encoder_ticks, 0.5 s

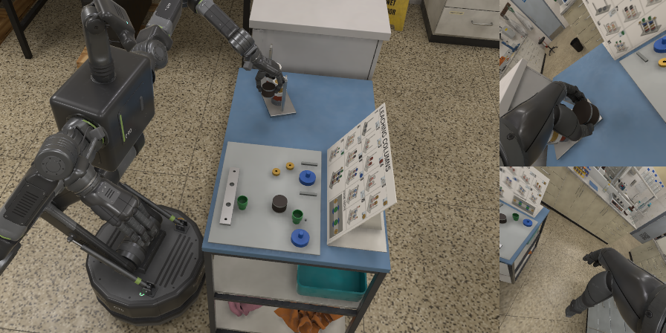R joints 121 89 -61 119 -81 107 -148, 301 -399 427, 0 0 -100, 100 0 0, 96, tips 15 -12 123, 21 106 124, 4 106 125, -13 107 122, -28 104 102. L joints 36 105 -44 126 60 -52 63, 378 456 166, 1 0 -100, -93 -36 -1, 43, tips 15 -17 124, 24 -75 125, 6 -75 125, -10 -43 56, -22 -41 51. Torso joints 259. Base. Camera 708 -855 1283, -18 63 -76, 95 32 3
3425,3056,1353,3405,1130,3264,363,96,15,-12,123,21,106,124,4,106,125,-13,107,122,-28,104,102,2463,3237,1543,3480,2725,1457,2769,43,15,-17,124,24,-75,125,6,-75,125,-10,-43,56,-22,-41,51,259,0,0,2048

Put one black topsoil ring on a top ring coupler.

3424,3057,1353,3406,1129,3262,363,96,15,-12,123,21,106,124,4,106,125,-13,107,122,-28,104,102,2460,3378,1423,3309,2949,1676,2523,28,16,-31,122,23,-69,124,6,-68,123,-10,-42,56,-21,-41,52,259,0,0,2048
